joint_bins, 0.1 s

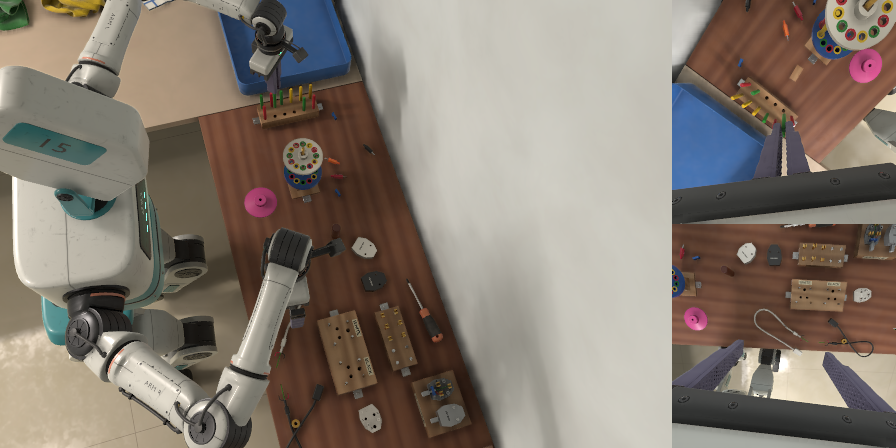R joints 119 45 -92 104 -65 103 -119, 409 -200 311, 0 0 -100, 0 -100 0, 128. L joints 120 63 -118 98 -77 87 -6, 458 366 187, 0 -1 -100, -60 -80 0, 7. Torso joints 291. Base. Camera 366 -513 1514, 12 34 -93, 98 -19 6

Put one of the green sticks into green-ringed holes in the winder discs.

128 128 128 128 128 128 128 255 129 117 131 123 135 131 123 0 129 128 128 128
